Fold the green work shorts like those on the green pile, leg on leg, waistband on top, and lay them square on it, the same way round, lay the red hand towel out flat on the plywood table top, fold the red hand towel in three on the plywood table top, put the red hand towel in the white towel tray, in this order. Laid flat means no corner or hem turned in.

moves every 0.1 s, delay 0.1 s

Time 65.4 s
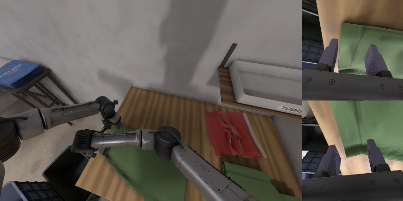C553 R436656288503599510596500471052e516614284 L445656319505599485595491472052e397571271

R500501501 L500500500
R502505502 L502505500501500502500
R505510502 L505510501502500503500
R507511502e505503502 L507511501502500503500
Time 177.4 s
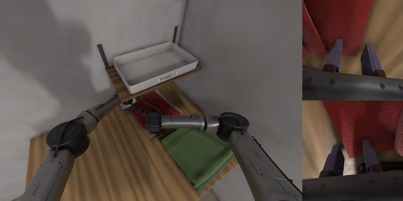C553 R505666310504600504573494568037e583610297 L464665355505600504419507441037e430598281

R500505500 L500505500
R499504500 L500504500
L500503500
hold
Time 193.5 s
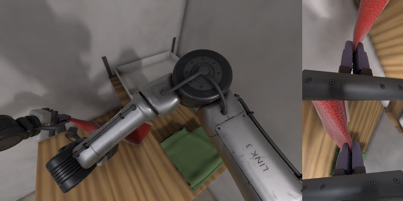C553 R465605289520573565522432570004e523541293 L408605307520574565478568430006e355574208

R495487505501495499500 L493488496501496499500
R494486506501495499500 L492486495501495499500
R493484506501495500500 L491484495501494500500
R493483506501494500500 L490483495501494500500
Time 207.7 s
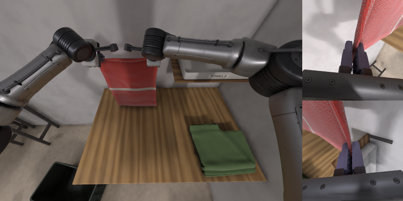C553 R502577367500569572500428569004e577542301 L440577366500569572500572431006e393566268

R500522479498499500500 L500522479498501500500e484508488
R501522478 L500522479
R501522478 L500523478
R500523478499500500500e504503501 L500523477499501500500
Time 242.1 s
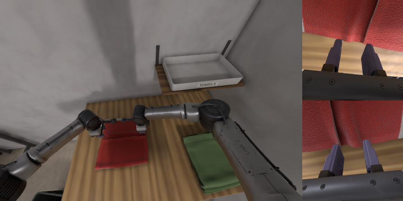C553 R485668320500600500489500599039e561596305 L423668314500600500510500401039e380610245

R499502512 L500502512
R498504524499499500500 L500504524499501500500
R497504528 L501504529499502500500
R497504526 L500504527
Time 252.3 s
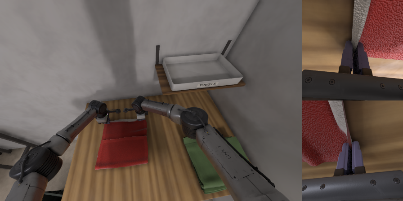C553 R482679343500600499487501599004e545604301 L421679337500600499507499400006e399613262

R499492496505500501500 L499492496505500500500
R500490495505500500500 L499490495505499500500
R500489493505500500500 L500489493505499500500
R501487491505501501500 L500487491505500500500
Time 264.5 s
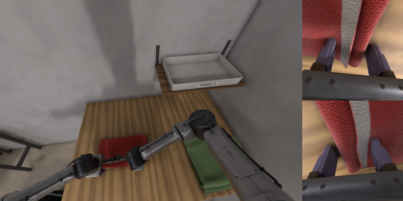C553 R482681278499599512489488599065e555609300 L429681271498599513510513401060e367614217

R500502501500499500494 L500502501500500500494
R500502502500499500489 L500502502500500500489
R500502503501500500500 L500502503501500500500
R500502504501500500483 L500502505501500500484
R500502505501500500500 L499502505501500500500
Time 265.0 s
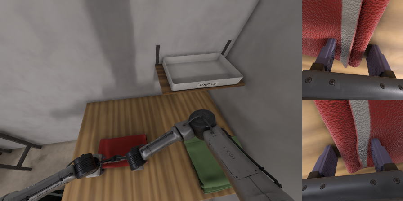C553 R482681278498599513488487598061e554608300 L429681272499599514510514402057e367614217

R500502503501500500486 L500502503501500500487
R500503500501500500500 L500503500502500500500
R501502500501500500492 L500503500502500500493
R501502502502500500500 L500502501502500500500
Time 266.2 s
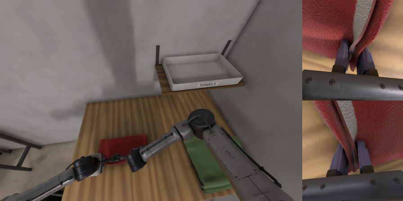C553 R481681282496596527488473596017e552607301 L428681276497596528510528405016e367615215

R501503504509500501500 L499503502508500501500
R501503502506500501500
R501502502502500500492
R501502502501501499493 L500502501500500500493
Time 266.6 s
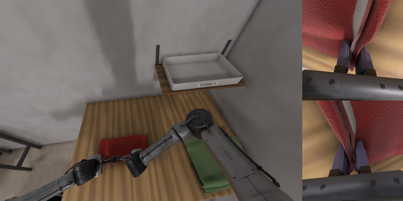C553 R481681283495593536489464593013e551607300 L428681277497593536509536407016e366615214

hold
R501503501500500500500 L499503500
hold
R501503501499500500494 L499503500500499501494
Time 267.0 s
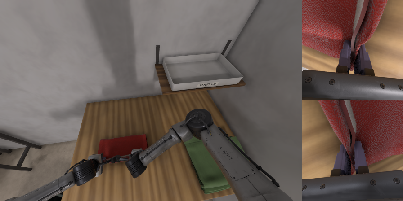C553 R481681284495593537489463592011e551607300 L428681277497593536509536407011e366615214

R501503501499500499494 L499503500500499501494
R501503500500500499494 L499504499499500500495
L498504499499500500495
R501503499500500500495
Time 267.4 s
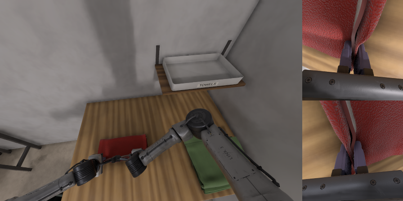C553 R481681284495593537489463592009e551607300 L428680277497593537510537407009e367615214

R501503500499500500495
R500503500499500500495
hold
hold
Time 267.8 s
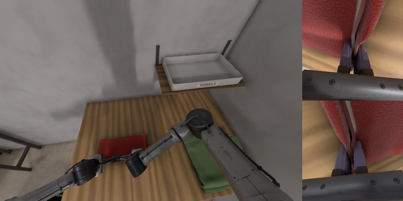C553 R481680284495593536489463592009e551607300 L428680277497593537510537408009e366615214

R501501500 L498501499
R501498501 L498499500
R500496502 L498497501
R500495503 L498495502
R500493504 L498492504
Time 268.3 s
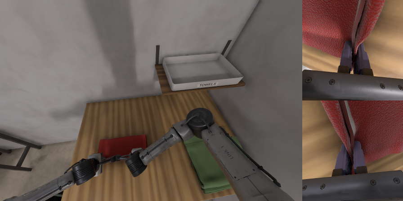C553 R481679285495593536488464592008e552606301 L428679278497593536510536407008e366614214

R500491506 L498490506
R499489508499500500500 L499489507
R499487509 L499488509499500500500
R499486511499500500500 L498486511
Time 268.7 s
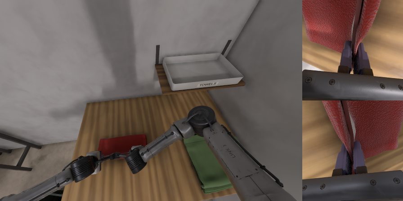C553 R481674287495594535488465593008e553602302 L428674280496593536510536407008e366612216

R498485513 L497485514499500500500
R498483515499500499500 L497483515498500500500e500491512
R498482517498500499500 L498482516e500490513
R498481519498500500500 L498481517499500500500
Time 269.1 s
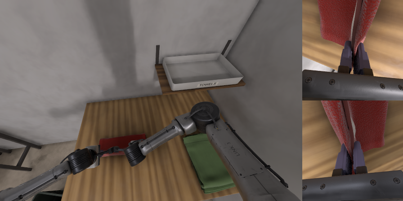C553 R480667293496594534488466593008e555597304 L426667286496594533510533406008e366609221

R498481518498500500500 L497481518498500500500
R498480516498500500500e503483504 L497480517498500500500
R498479516498500500500e503482504 L497479516498500500500
R498479515498500500500 L497480514
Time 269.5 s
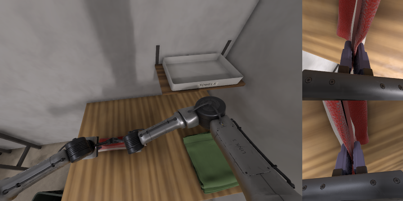C553 R479659301496595531488469594008e557589306 L425659294497595531510531406008e366606226

R499480513 L498480513498500500500
R499480511499500499500 L499480510
R499480511498500499500 L499480509499499500500
R499480510498499500500 L498479509499499500500
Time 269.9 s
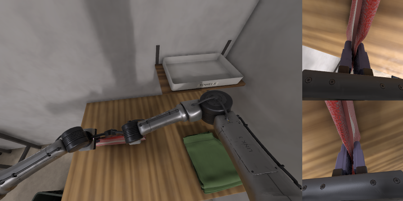C553 R478650306496596529488471595008e558584307 L425650299497596529510529405008e367603230

R499479509 L499479509498499500500
R499478509499499500500 L500479508
R500478510 L499478508499499500500
R500478509498499500500 L499478507499499500500e501488509
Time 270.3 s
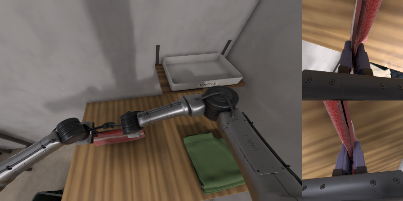C553 R478640311496596527486472595008e559578307 L424640303497596527512528405008e368600233

R500478509 L500477507498499500500
R500477509499499499500 L500477506
R500477508499499499500e502484501 L500477506499499500500
R500476507499499500500e502483500 L500477505499498500500e500494504
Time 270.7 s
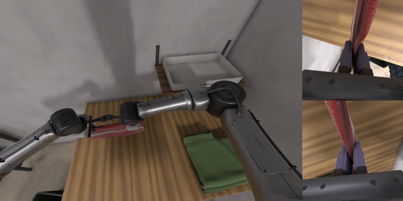C553 R478631314496597526485474595008e560572308 L424630306496597526513526404008e368595237

R500476506499498500500 L500476504e502490508
R501476506 L501476504499498500500
R501477505498499499500 L500477503
R500485503 L500486502499499500500
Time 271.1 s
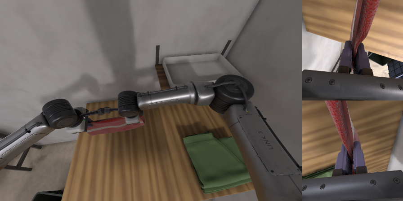C553 R478620317496597525483475595008e561567308 L425620308496597525515525404008e369591241

R500496501
hold
L500500499
hold
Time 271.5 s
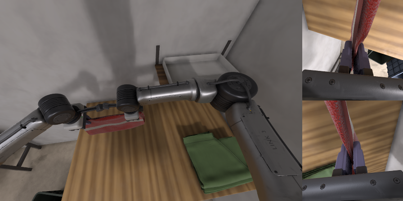C553 R478618318496597524483476596008e561566308 L425618308496597524516525404008e369591241

hold
hold
hold
hold
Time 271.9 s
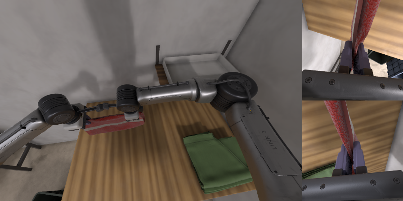C553 R478618318496597524483476596008e561566307 L425618308496597524516525404008e369591241

hold
hold
hold
hold
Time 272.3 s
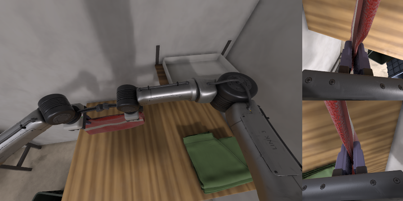C553 R478618318496597524483476596008e561566307 L425618308496597524516525404008e369591241

hold
hold
hold
hold
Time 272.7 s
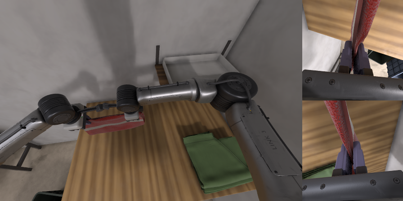C553 R478618318496597524483476596008e561566307 L425618308496597524516525404008e369591241

hold
hold
hold
hold
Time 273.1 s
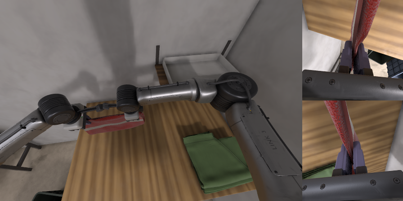C553 R478618318496597524483476596008e561566307 L425618308496597524516525404008e369591241

R500498500 L500498500
R500494500e501492500 L500494500e500493500
R500489500e501487500 L500489500e500488500
R500484500e501483500 L500485500e500483500
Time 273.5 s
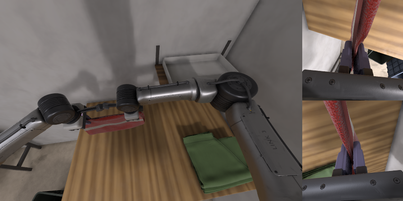C553 R478618318496597524483476596008e561565308 L425618308496597524516525404008e369590241

R500481500e501480500 L500481500e500480500
R500476500e501476500 L500476500e500477500
R500473500e501475500 L499473500e500476501
R500474500e501477500 L500474500e500477501
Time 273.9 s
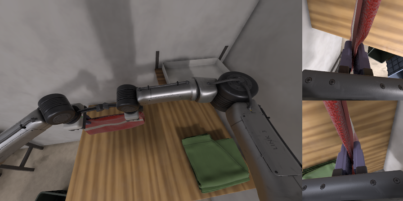C553 R478617318496597524483476596008e561564307 L425617308496597524516525404008e369589241

R500476500e501478500 L500476500e500478501
R500479500e501480500 L500479500e500480500
R500480500500499500500e501480500 L499480500e500480500
R500481500e501480500 L500481500e500480500
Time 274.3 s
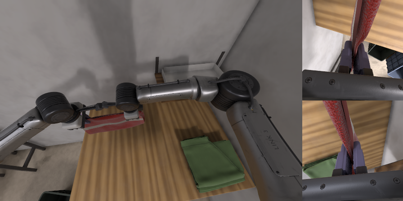C553 R478616318496597524483476596008e561564307 L425616308496597524516525404008e369589241

R500480500e501480500 L500480500e500480500
R501480500e501480500 L500481500e500480500
R500479500e501480500 L500480500e500479500
R500479500e500479500 L500478500e500478500
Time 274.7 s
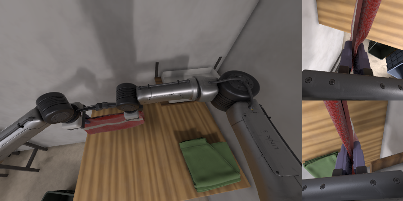C553 R478616318496597524482476595008e561564307 L425616308496597524516525404008e369588241

R500478500e500478500 L499478500e500478500
R500479500e500478500 L500479500e500479500
R500479500e500479500 L500479500e500479500
R500478500e500479500 L500478500e500478500
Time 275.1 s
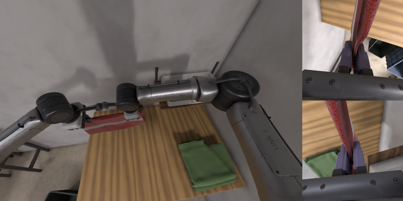C553 R478616318496597524482476595008e561564307 L425616308496597524516525404008e369589241

R500478500e501478500 L499478500e500478500
R500479500e501478500 L500479500e500478500
R501478500e501478500 L500478500e500478500
R501478500e501478500 L500478500e500478500
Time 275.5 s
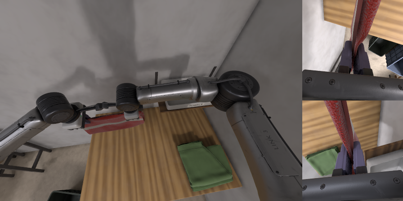C553 R478616318496597524482476595008e561564307 L425616308496597524516525404008e369589241

R500479500e500478500 L500479500e500478500
R500483500e500480500 L500483499e500480499
R500488500e500486500 L500488499e500485499
R500494500e500493500 L500494500e500492500
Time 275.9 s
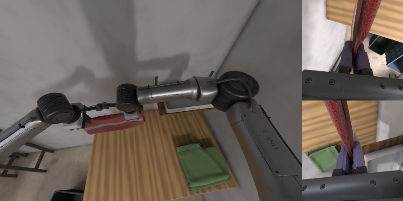C553 R478617318496597524482476595008e561565307 L425617308496597524516525404008e369590241

hold
hold
hold
hold
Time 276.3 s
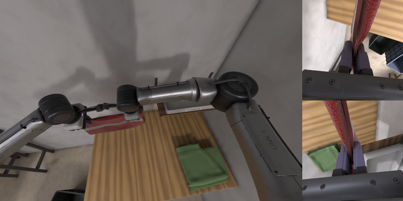C553 R478618318496597524482476595008e561566307 L425618308496597524516525404008e369590241

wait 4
B502500494
B506500481
B512500465
R501499501 L500499501 B517500451
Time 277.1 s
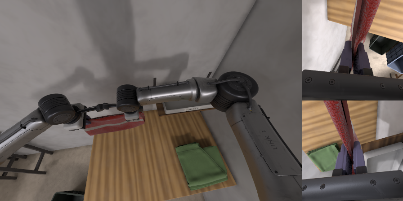C553 R478618318496597524482476595008e563566307 L425618308496597524516525404008e370590244

L500499501499500500500 B521500440
B523501433
B524502431
B522503434
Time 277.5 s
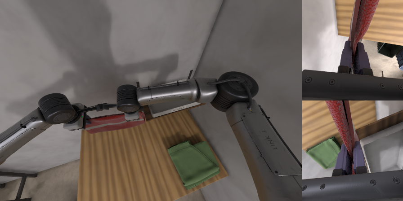C553 R478618318496597524482476595008e564566307 L425617308496597524516524404008e370590246

R500500500500501500500 B519504442
R500500499 B516504453
B511504467
B505502482
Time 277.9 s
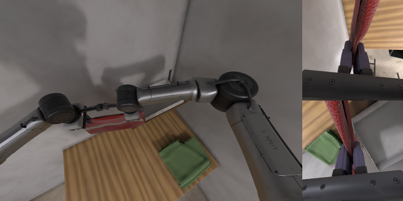C553 R478618318496597524482476595008e562566307 L425617308496597523516524404008e370590243

hold
R501500499500501500500
hold
hold
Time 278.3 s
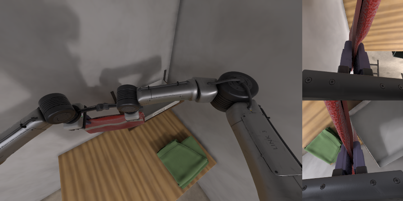C553 R478618318496597524482476595008e561566308 L425617308496597524516524404008e369590241

L500500500500501500500
hold
hold
hold
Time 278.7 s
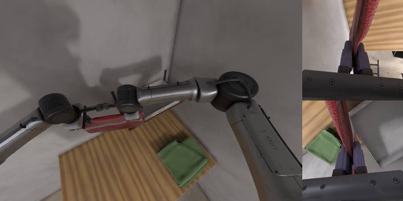C553 R478617318496597524482476595008e561566307 L425618308496597524516524404008e369590241

hold
hold
hold
hold
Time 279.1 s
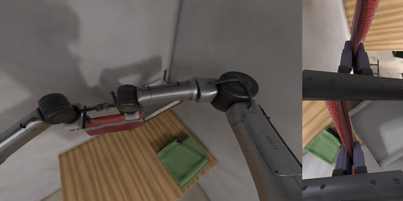C553 R478617318496597524482476595008e561566307 L425618308496597524516524404008e369590241

hold
hold
hold
hold
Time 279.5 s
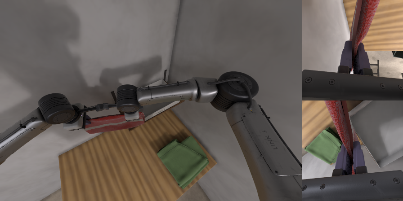C553 R478617318496597524482476595008e561566307 L425618308496597524516524404008e369590241

hold
hold
hold
hold
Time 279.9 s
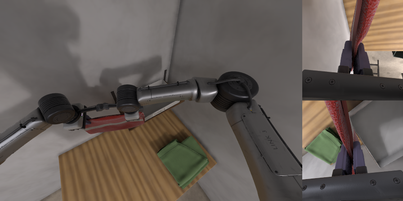C553 R478617318496597524482476595008e561566307 L425617308496597524516524404008e369590241

hold
hold
hold
hold
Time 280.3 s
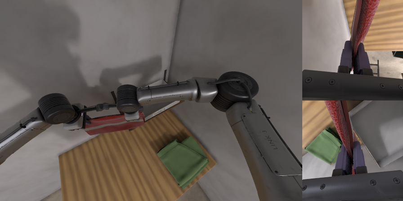C553 R478617318496597524482476595008e561566307 L425617308496597524516524404008e369590241

hold
hold
R501496505 L502496504
R503491510500500500500 L503491508501500500500
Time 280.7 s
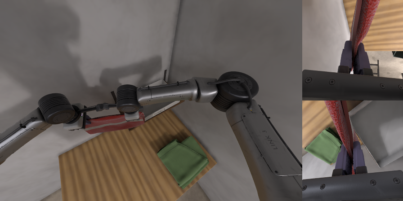C553 R478617318496597524482476595008e562565307 L425617308496597524516524404008e370590242

R505489514 L504489511
R505490514501499500500 L505491511501499501500
R505493515501498500500 L506493511501498501500
R505495516501498501500 L506494512501498500500
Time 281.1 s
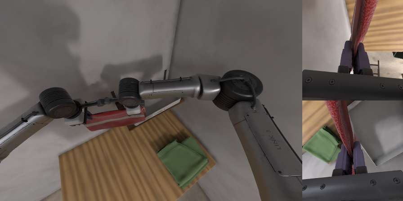C553 R480613324495597525481475595008e564564307 L427613312495597525517525405008e373589246

R506497518501498501500 L507496514501498500500
R508498520501498500500 L508498515501498501500
R509499523501498500500 L510499517501498501500
R509499525502497500500 L511499519502498500500
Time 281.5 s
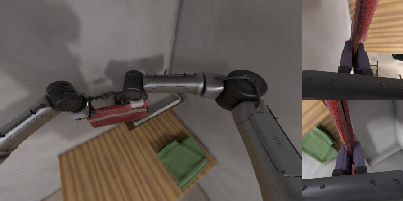C553 R483612332494597525477474594008e567564307 L430612319494596526521526406008e377589253

R510499527502497501500 L511499521502497500500
R511499528502497501500 L512499522502497501500
R511499530502496500500e504500500 L514499523502497501500
R511499531502496500500e505499499 L514500523502497500500
